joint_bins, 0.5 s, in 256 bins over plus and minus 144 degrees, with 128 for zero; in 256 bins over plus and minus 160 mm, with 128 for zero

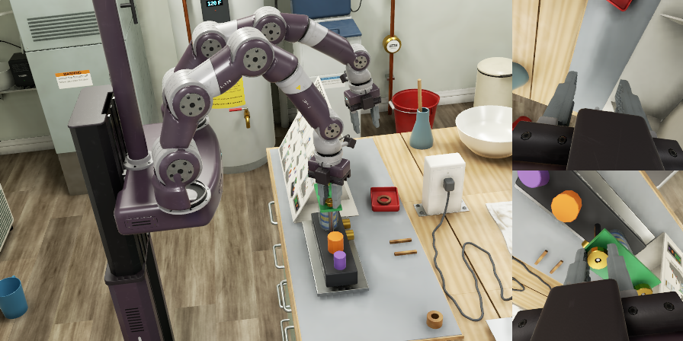R joints -10 18 33 98 0 30 137, 422 -122 187, 1 0 -100, -80 60 0, 25. L joints 3 38 32 55 0 49 -84, 590 216 203, 12 0 -99, -98 -17 -12, 51. Torso joints 879. Base. Camera 221 -1419 1131, 1 84 -54, 99 -7 -9

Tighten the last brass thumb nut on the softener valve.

128 128 128 128 128 128 140 58 128 128 128 128 128 128 128 138 128 128 128 128
